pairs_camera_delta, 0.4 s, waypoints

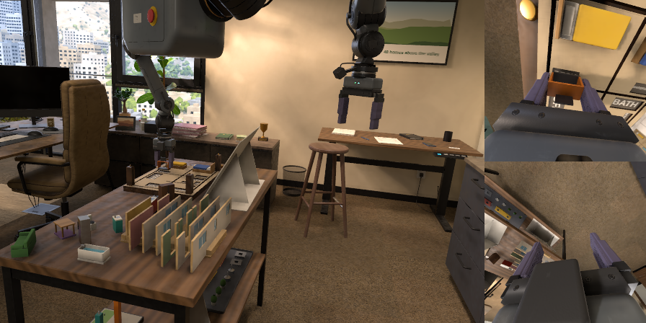R 324 -111 1058, -5 97 25, 63 23 -74, 94. L -372 13 1797, -5 97 24, 97 11 -23, 59. Base. Camera 544, 5 -97 -25

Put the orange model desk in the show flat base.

L: position x=+0 y=+10 z=+4 grip=-10
